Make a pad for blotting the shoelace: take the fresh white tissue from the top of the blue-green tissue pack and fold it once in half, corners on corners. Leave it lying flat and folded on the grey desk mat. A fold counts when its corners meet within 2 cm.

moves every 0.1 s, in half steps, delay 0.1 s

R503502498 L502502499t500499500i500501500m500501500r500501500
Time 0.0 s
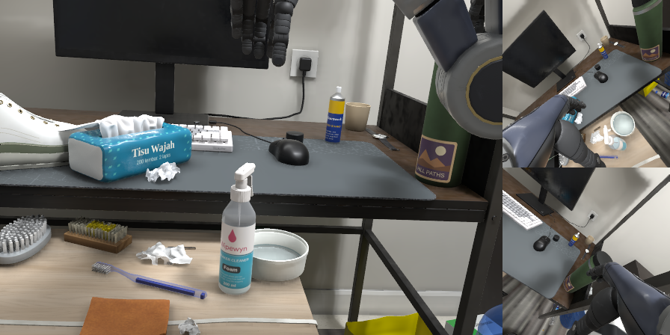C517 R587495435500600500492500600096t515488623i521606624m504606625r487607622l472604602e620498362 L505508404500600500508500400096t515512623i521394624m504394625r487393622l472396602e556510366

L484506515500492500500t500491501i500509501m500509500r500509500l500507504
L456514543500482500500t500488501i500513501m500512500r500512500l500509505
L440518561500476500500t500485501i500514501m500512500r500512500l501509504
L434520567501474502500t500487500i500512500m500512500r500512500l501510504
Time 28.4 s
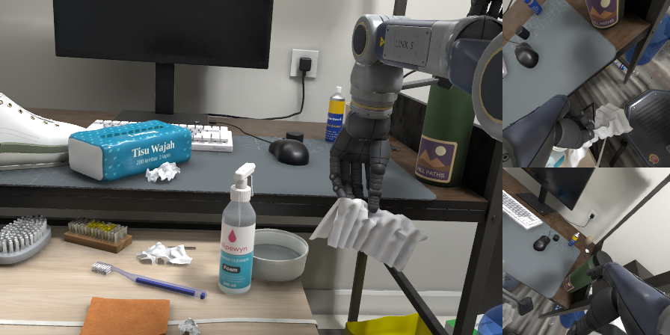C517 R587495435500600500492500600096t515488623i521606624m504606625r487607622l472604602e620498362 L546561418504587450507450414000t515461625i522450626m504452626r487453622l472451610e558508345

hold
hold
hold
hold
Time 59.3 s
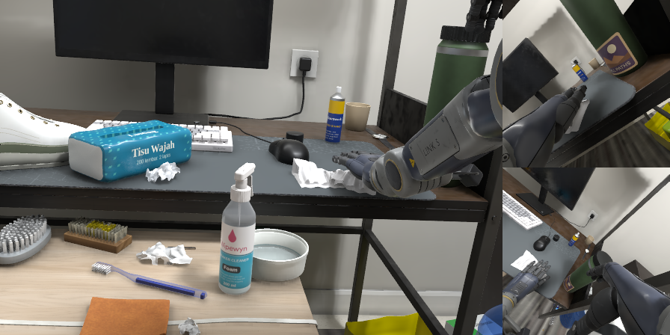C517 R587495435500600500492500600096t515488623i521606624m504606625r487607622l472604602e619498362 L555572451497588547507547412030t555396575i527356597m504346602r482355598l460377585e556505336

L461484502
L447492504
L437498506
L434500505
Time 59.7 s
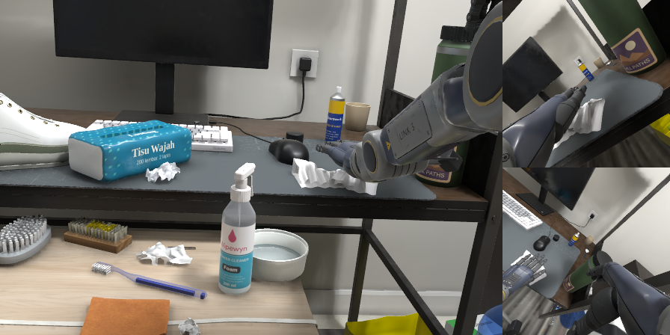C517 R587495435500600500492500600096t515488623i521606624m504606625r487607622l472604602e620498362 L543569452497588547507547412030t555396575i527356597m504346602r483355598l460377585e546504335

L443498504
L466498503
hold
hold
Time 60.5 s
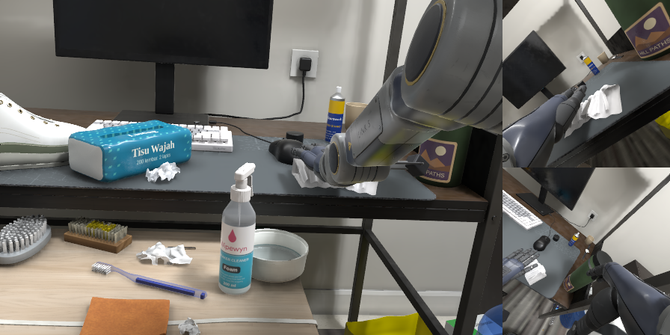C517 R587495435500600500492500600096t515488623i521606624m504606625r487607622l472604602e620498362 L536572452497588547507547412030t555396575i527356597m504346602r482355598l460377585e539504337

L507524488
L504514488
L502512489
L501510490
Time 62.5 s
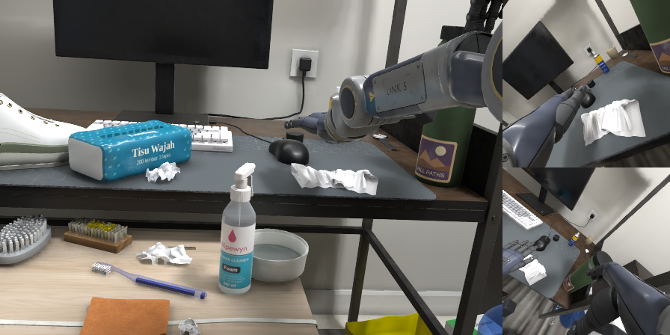C517 R587495435500600500493500600096t515488623i521606624m504606625r487607622l472604602e619498362 L532555451495594534524534409030t555396575i527356597m504346602r483355598l460377585e557505335

L463452520477470491500
L463454520477470491500
L465454520477470491500
L467452519476470492500
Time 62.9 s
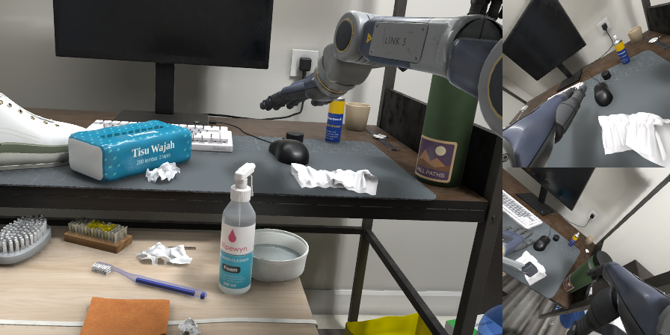C517 R587495435500600500492500600096t515488623i521606624m504606625r487607622l472604602e619498362 L523544455496599516547516413030t555396575i527356597m504346602r483355598l460377585e558509349

L467452519476470492500
L469456518477472491500
L481472510485482495500
L495490503494494499500
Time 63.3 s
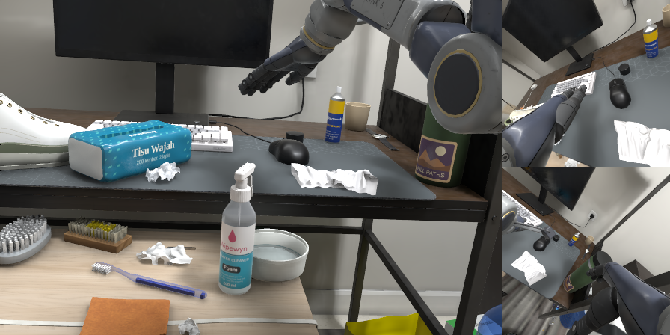C517 R587495435500600500492500600096t515488623i521606624m504606625r487607622l472604602e620498362 L517535458500600502563501422030t555396575i527356597m504346602r483355598l460377585e555510364

hold
hold
hold
hold
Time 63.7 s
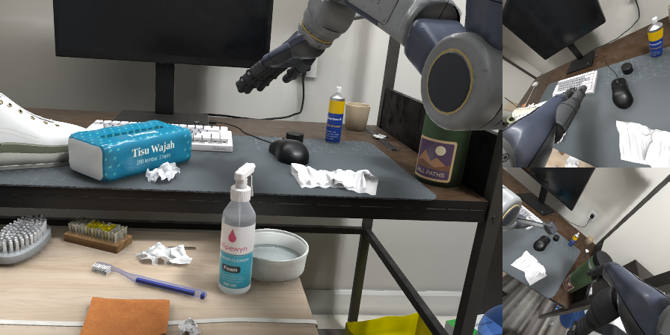C517 R587495435500600500492500600096t515488623i521606624m504606625r487607622l472604602e620498362 L517535458500600500563500423030t555396575i527356597m504346602r483355598l460377585e555510367

hold
L502502499
hold
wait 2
Lt512507502i499502502m500501501
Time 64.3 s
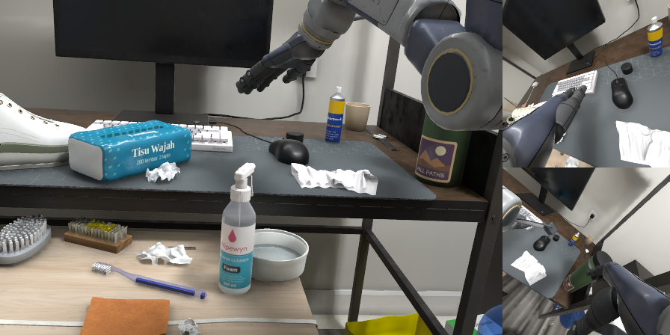C517 R587495435500600500492500600096t515488623i521606624m504606625r487607622l472604602e620498362 L517535458500600500563500423030t555396575i527356597m504346602r483355598l460377585e555510366

L502502499t529533515i497506505m500505503r501501501
Lt525567531i496509507m500510505r502503502l503499499
Lt493594538i496510507m500516504r504510505l506498499
Lt447601522i497508505m500514502r504510504l508498498
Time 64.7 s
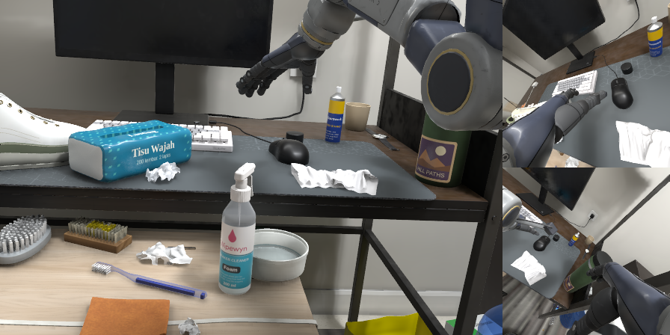C517 R587495435500600500492500600096t515488623i521606624m504606625r487607622l472604602e620498362 L517535458500600500563500423082t581459606i523366604m504358608r485360601l463376584e555510366

Lt436575502l506499499
Lt454541490m500506500r501504501
Lt479517490r500503501
Lt495507494r500502501
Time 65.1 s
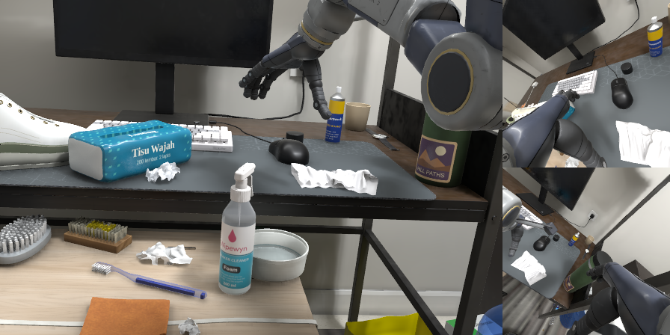C517 R587495435500600500492500600096t515488623i521606624m504606625r487607622l472604602e620498362 L517535458500600500563500423096t518534609i521370607m504369608r487368604l469375584e555510366

L503502498500498500500t497499500i500503503m500504503r500504503l501502503
L518512495500486500500t499490508i500512510m500512510r500512510l503509510
L535526491501472502500t499488509r500512510
L541532490501464502500t500490507i500512509m500512509r500512509l502511510
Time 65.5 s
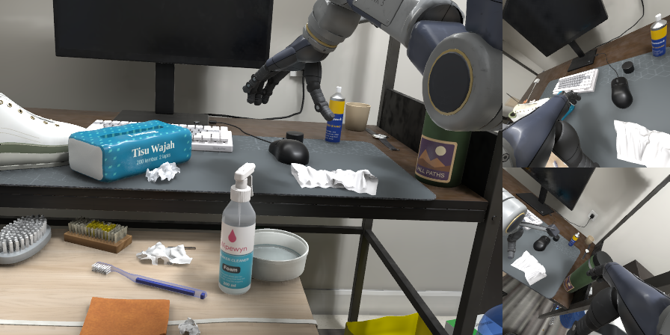C517 R587495435500600500492500600096t515488623i521606624m504606625r487607622l472604602e620498362 L520538458500600500571500430096t515528614i521379615m504379616r487379613l471382592e555510365

L541532490501464502500t500494504i500512508m500512508r500512508l500511509
L541532490500464500500t500496503i500512508m500512507r500512507l500511508
L540532488500462500500t500497502i500513506m500513504r500512504l500510507
L541532490501462502500t500496502i500514503m500513501r500513502l501510506
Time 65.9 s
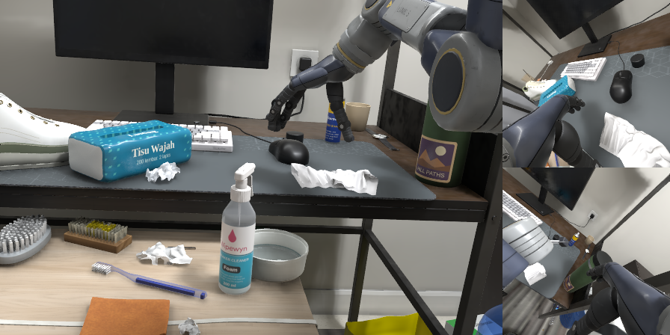C517 R587495435500600500492500600096t515488623i521606624m504606625r487607622l472604602e620498362 L529545455499600501588501452096t515520619i521394624m504394625r487393621l472396602e555510364

L542532491501464502500t500493503i500512501m500512500r500512500
L541532490500464500500t500491504i500508499m500506500r500505500l500507504
L538530489500464500500t500489504m500505500r500505500l500504502
L524520493500476500500t500490503l500503501
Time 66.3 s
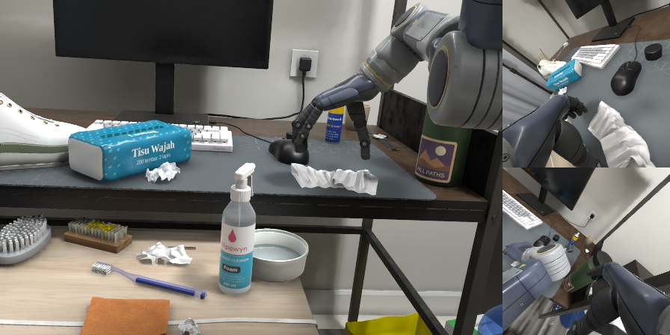C517 R587495435500600500492500600096t515488623i521606624m504606625r487607622l472604602e620498362 L537552453498600501598502478089t515511623i521407625m504405625r487404621l472405607e555510369

L511508498t500492501
Lt500493500
hold
Lt500498500i500501500
Lt500498500i500500501
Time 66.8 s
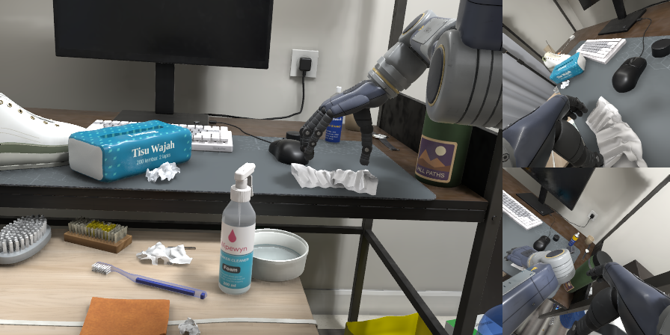C517 R587495435500600500492500600096t515488623i521606624m504606625r487607622l472604602e620498362 L538553453498600501598502482078t515501624i521408625m504407625r488407622l472406607e555510370

L502506499
L502516499
L502524499
L501528497
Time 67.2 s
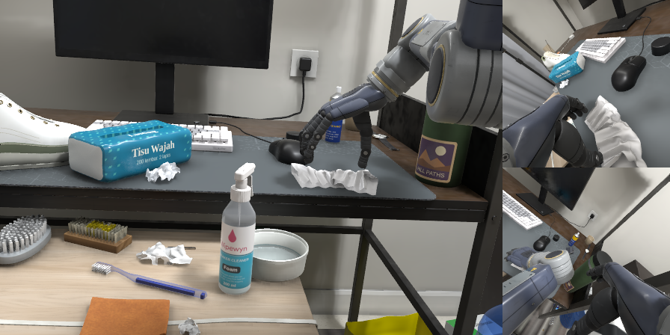C517 R587495435500600500492500600096t515488623i521606624m504606625r487607622l472604602e620498362 L538555453498600500598502482076t515499624i521407626m504407625r488407622l472406607e555510370

L501528497
L502526499
L502526499
L502526499
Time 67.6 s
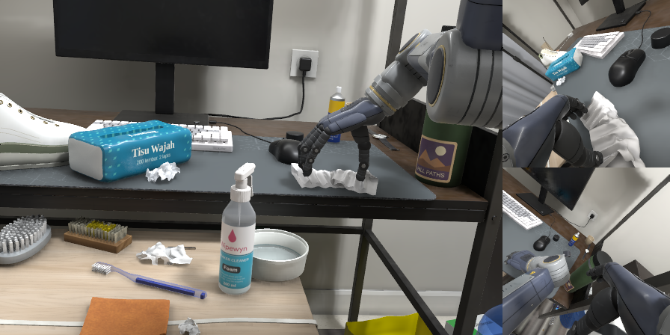C517 R587495435500600500492500600096t515488623i521606624m504606625r487607622l472604602e620498362 L538560453498600500598502482076t515499624i521407626m504407625r488407622l472406607e555510370

L502522499
hold
hold
hold
L501504497
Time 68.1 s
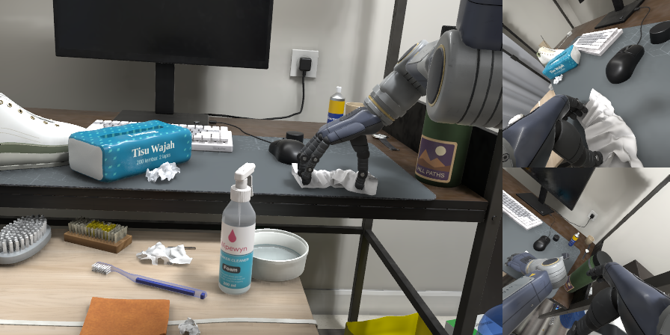C517 R587495435500600500492500600096t515488623i521606624m504606625r487607622l472604602e620498362 L538564453499600501598502482076t515499624i521407626m504407625r488407622l472406607e555510370

hold
L502504499
hold
Lt500499500
hold
Lt500504500i500496499m500496500r500496500l500496499
L502504499501496502500t500514499i500488499m500487501r500489500l500490495
L504504499501492502500t500517497i500488498m500486500r500490500l500490495
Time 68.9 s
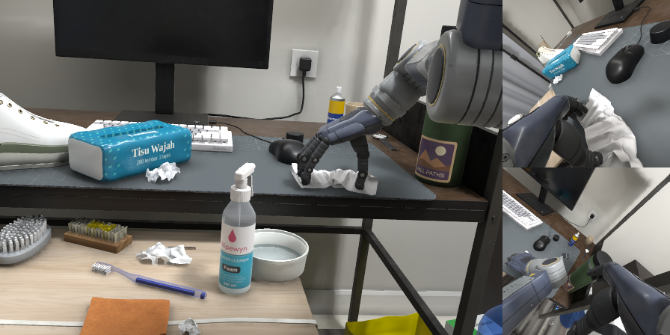C517 R587495435500600500492500600096t515488623i521606624m504606625r487607622l472604602e620498362 L538564453499600501599502483086t515503624i521402626m504403625r487402622l472402605e555510370

L506504501500490500500t501515496m500489500r500493500
L506504501500492500500t501505498m499493499r500496500
L506504501500492500500t500499501
L506502501500492500500i500498500m500499500r500501500l500502501
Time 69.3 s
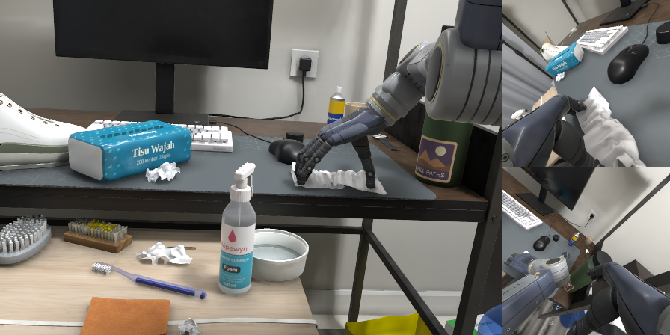C517 R587495435500600500492500600096t515488623i521606624m504606625r487607622l472604602e620498362 L539564454498600501599502489096t516516621i521399626m504392625r487394622l472395602e555510372

L504502502500492500500t500492502i500502501m500504501r500507500l500505503
L503502501500494500500t500487503i500506502m500507501r500507500l500505503
Lt501490503i500505502r500505500l500504502
L502504499500498500500t500493502i500505500m500507500r500506500l500505503
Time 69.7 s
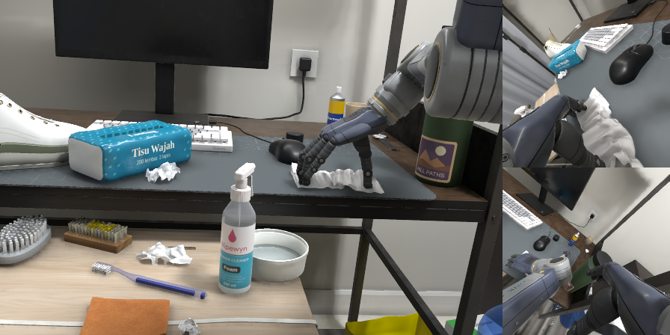C517 R587495435500600500492500600096t515488623i521606624m504606625r487607622l472604602e620498362 L540564454498600501600502494094t515508624i521402627m504396626r487401622l472401605e556510374

L502504499t500496502
Lt501498501i500501499r500504500
Lm500502500r500503500l500502501
hold
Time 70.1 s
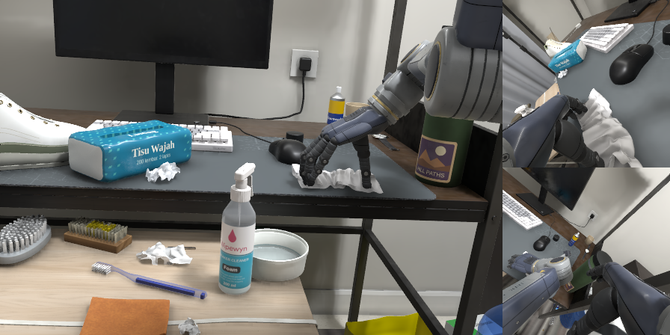C517 R587495435500600500492500600096t515488623i521606624m504606625r487607622l472604602e620498362 L540564454499600501600501494089t514507625i521405626m504401625r488406622l472406608e556509375

Lt501500500
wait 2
L502504499498498501500
L503504501500496500500t501503499i500496499m500497499r500496499l500496498
L506504501501496502500t500512495i500485494m500487495r500483496l499485492
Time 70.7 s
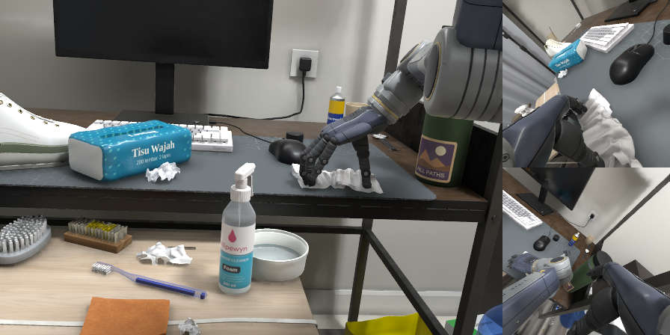C517 R587495435500600500492500600096t515488623i521606624m504606625r487607622l472604602e620498362 L540564454499600500600501495090t514507624i521404626m504401625r488407622l472406608e556509375

L506504501501496502500t500519491i500480492m500482493r500476493l499477485
L503504501500496500500t500519490i500478489m500481491r500475490
L503504501500496500500t500512492m500487493l500490492
L503504501t500505496l500495495
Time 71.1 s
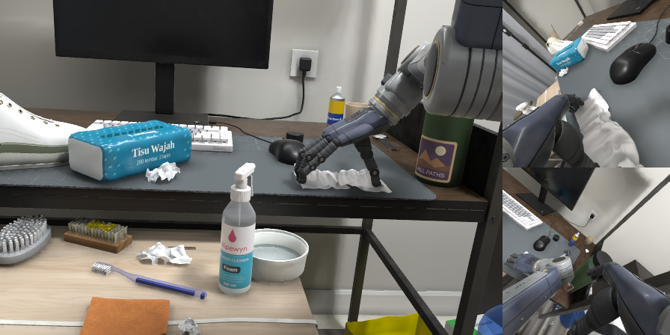C517 R587495435500600500492500600096t515488623i521606624m504606625r487607622l472604602e620498362 L541565455499600500600501499096t514527615i521381616m504381617r487380613l471384594e556509377

L504504499500498500500t501501499
L506504501500496500500t501500500
hold
L504504502500498500500
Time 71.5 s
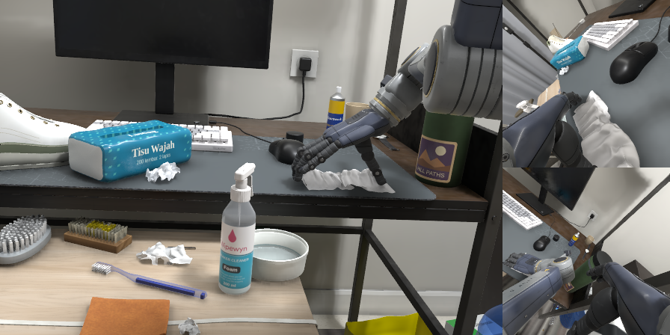C517 R587495435500600500492500600096t515488623i521606624m504606625r487607622l472604602e620498362 L541565455498600500600501501096t515529613i521377613m504376614r487377611l472382592e557509378

L503504501500496500500
L503504501
L502506499
L502504499
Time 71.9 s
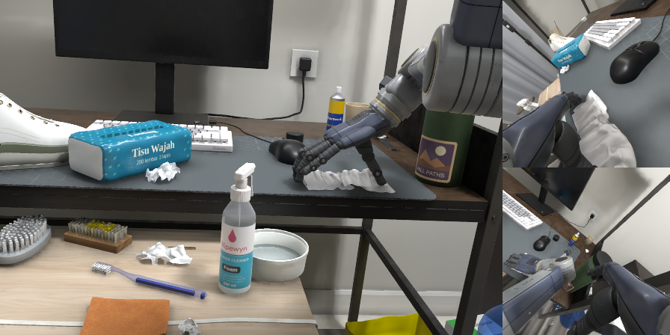C517 R587495435500600500492500600096t515488623i521606624m504606625r487607622l472604602e620498362 L542566456499600500600501503096t515529613i521377613m504376614r487377611l472382592e557509379

hold
hold
hold
L502482499
L502462499
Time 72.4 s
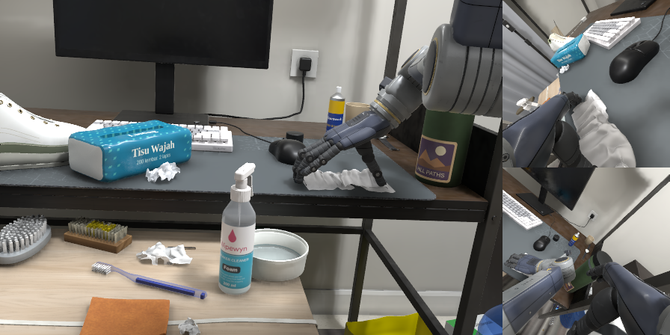C517 R587495435500600500492500600096t515488623i521606624m504606625r487607622l472604602e620498362 L542566456499600500600501503096t515529613i521377613m504376614r487377611l472382592e557509379

L501456497
L496458498500502500500
L491460501500508500500
L487464502500516500500
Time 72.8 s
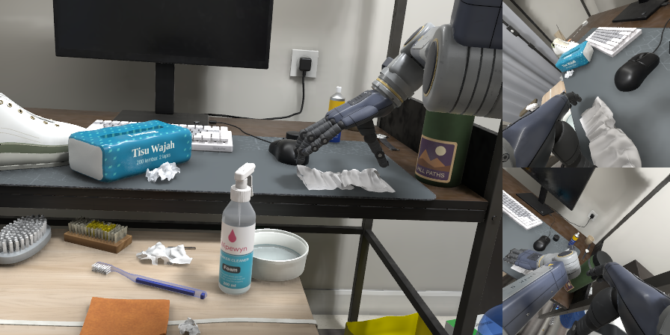C517 R587495435500600500492500600096t515488623i521606624m504606625r487607622l472604602e620498362 L541556456499600500600501501096t515529613i521377613m504376614r487377611l472382592e557509378

L478468503500528500500
L471470503500536500500
L468470502500538500500
L466470503500540500500
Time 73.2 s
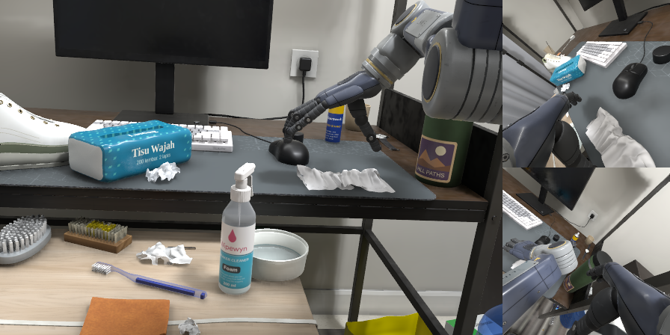C517 R587495435500600500492500600096t515488623i521606624m504606625r487607622l472604602e620498362 L535548457499600500597501476096t515529613i521377613m504376614r487377611l472382592e555510372

L466472503500540500500
L466472503500538500500
L467472505500538500500
L466472503500540500500
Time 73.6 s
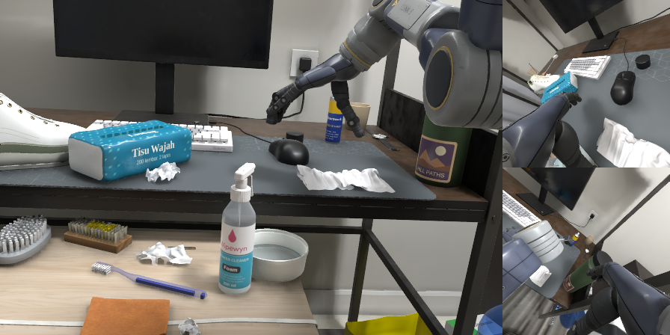C517 R587495435500600500492500600096t515488623i521606624m504606625r487607622l472604602e620498362 L528542458500600500587500451096t515529613i521377613m504376614r487377611l472382592e555510368

L466472503500540500500
L469472504502536499500
L482482502503522501500
L494494499501508502500
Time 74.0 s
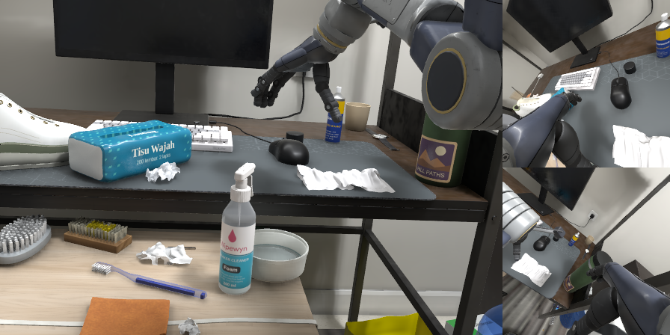C517 R587495435500600500492500600096t515488623i521606624m504606625r487607622l472604602e620498362 L521536459500600500571500430096t515529613i521377613m504376614r487377611l472382592e555510366

hold
hold
hold
Lt517490505i501497498m500498500r500499500
Lt548462505i503490493m500494500r499495498l499498498
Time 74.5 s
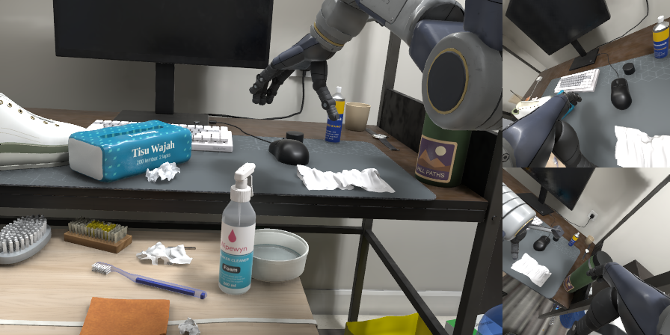C517 R587495435500600500492500600096t515488623i521606624m504606625r487607622l472604602e620498362 L520536459500600500570500428096t519528614i521376613m504376614r487376611l472382592e555510366

Lt563430492i504487491m500480495r498490495l496498498
Lt546408470i504489491m500475489r496483490l492497496
Lt502407458i503491492m500483491r496484489l490496495
Lt479436468i502493493
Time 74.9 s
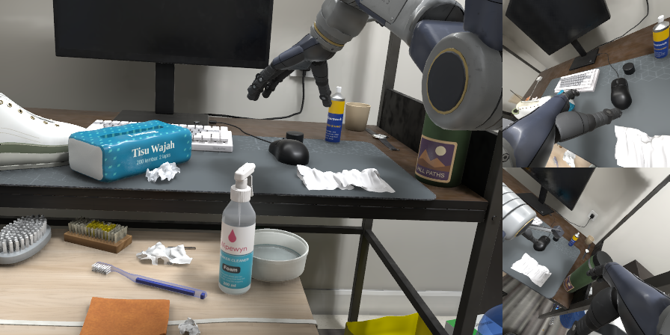C517 R587495435500600500492500600096t515488623i521606624m504606625r487607622l472604602e620498362 L520536459500600500570500428060t584431591i526362602m504350605r484358601l465381590e555510366

Lt476467483m500498498
Lt487489495m500498498l498497496
L505504497501502502500t491495499i500499499
L522514493508512504500t494497500
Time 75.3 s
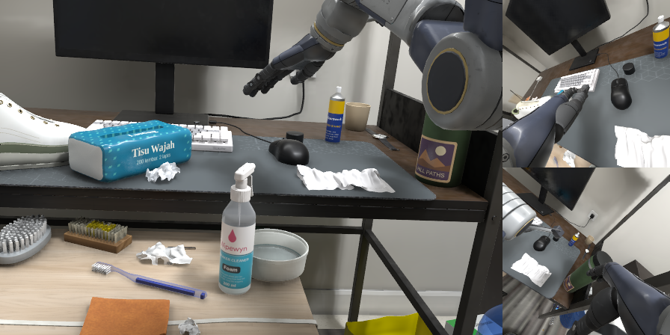C517 R587495435500600500492500600096t515488623i521606624m504606625r487607622l472604602e620498362 L520536459500600501570501428031t561399575i527357597m504348603r483355598l461379587e555510366

L537524487516524506500t495498501m500499499
L544528483520530508500t498499500l500500499
L544530483521530510500l500499498
L545532485520530508500t501500499
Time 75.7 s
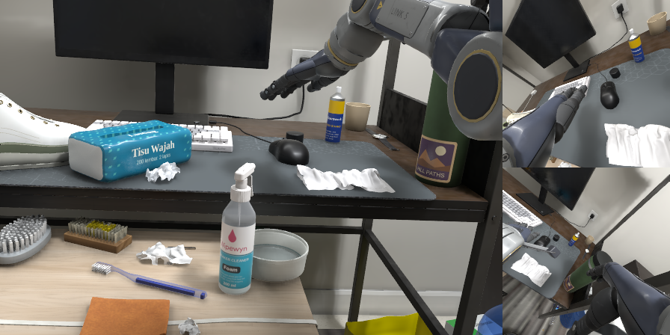C517 R587495435500600500492500600096t515488623i521606624m504606625r487607622l472604602e620498362 L529541456495599514553515417029t556396575i527357597m504347602r483355598l461380588e557509350

L545532485520530508500
L543530486520530508500
L543530486522530507500t499500500
L542530484523530509500
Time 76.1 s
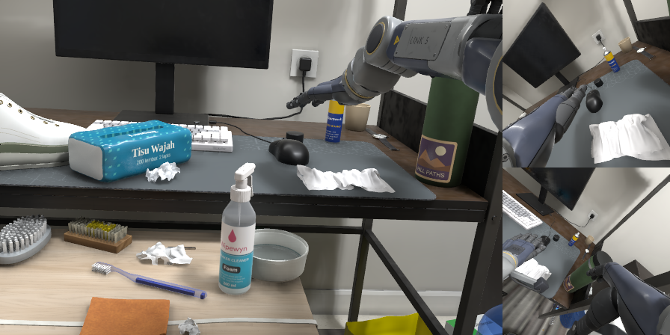C517 R587495435500600500492500600096t515488623i521606624m504606625r487607622l472604602e619498362 L537547454494596528534529410029t556396574i527357597m504347602r483355598l461380588e558507340

L542532484521530510500
L543532486520530508500
L542534487519528507500
L539544494512516504500
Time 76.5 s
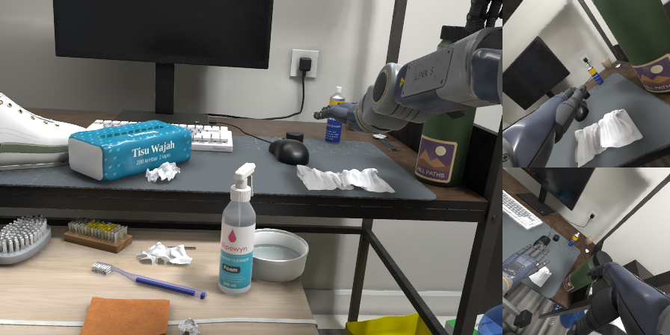C517 R587495435500600500492500600096t515488623i521606624m504606625r487607622l472604602e619498362 L547554452496589545509546411029t555396574i527357597m504347602r483355598l461379588e553503330

L538554499
L537556502
L535556503
L526552502
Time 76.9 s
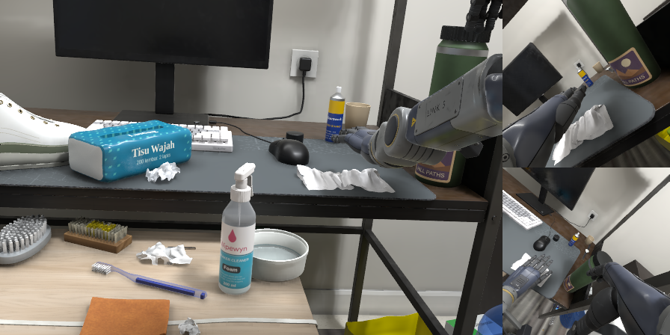C517 R587495435500600500492500600096t515488623i521606624m504606625r487607622l472604602e619498362 L554565452496588547507547412029t555396574i527357597m504347602r483355598l461379588e559504333

L515546497
L508540497
L505534497l499498497
L507526493
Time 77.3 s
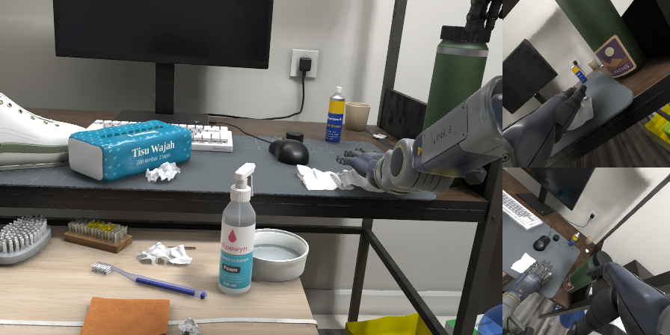C517 R587495435500600500492500600096t515488623i521606624m504606625r487607622l472604602e620498362 L557575452496588547507547412029t555396574i527357597m504347602r483355598l461379588e564505338

L508518490
L509512489
L509512489
L509512489
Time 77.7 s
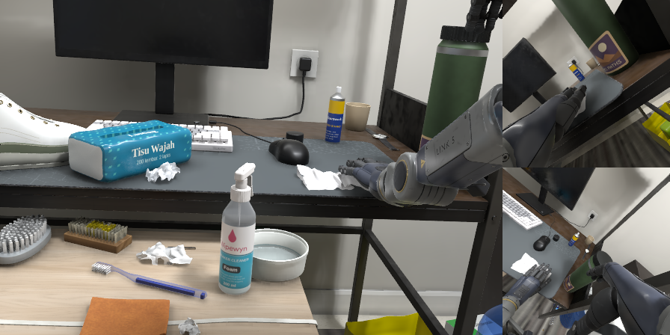C517 R587495435500600500492500600096t515488623i521606624m504606625r487607622l472604602e620498362 L558577450496588547507547412029t555396574i527357597m504347602r483355598l461379588e565505338

L508512490
L504514492
L502514496
L502510499
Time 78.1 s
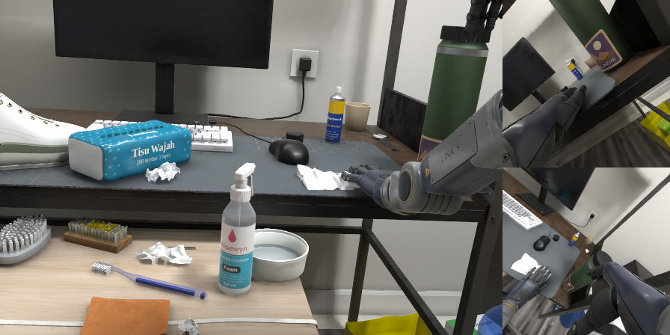C517 R587495435500600500492500600096t515488623i521606624m504606625r487607622l472604602e620498362 L559580449496588547507547412029t555396574i527357597m504347602r483355598l461379588e566505338

L502500499
L502478499
L502456499
L502448499
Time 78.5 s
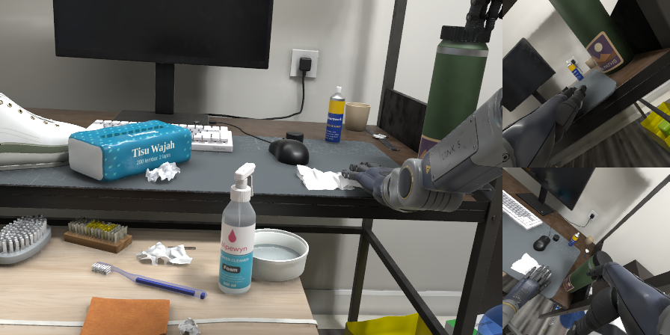C517 R587495435500600500492500600096t515488623i521606624m504606625r487607622l472604602e620498362 L559577449497588547507547412029t555396574i527357597m504347602r483355598l461379588e566505337

L502446499
L496448501498500501500
L487448502496496501500
L468446509488488496500
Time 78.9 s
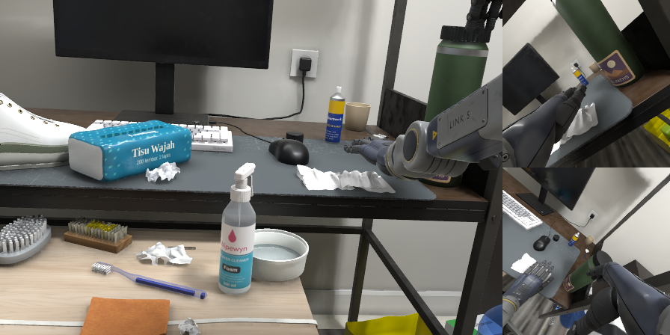C517 R587495435500600500492500600096t515488623i521606624m504606625r487607622l472604602e620498362 L558565449496589546507546412029t555396574i527357597m504347602r483355598l461379588e565503332

L448446512481482493500e487504506
L441446515478480493500
L436446516477478494500
L436446516474478493500
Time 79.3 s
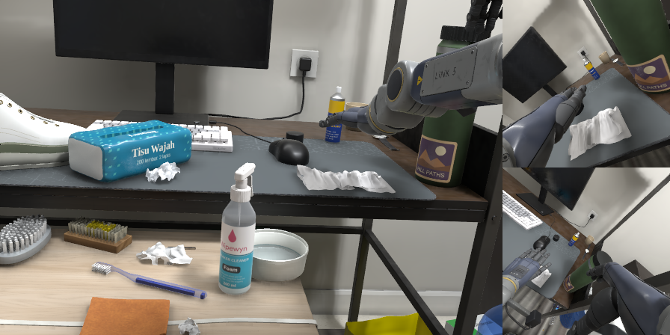C517 R587495435500600500492500600096t515488623i521606624m504606625r487607622l472604602e620498362 L545552452495595530523530408029t555396574i527357597m504347602r483355598l460379588e563504335

L435446514474478493500
L435448514476478492500
L433448515477478494500
L433448515475478495500
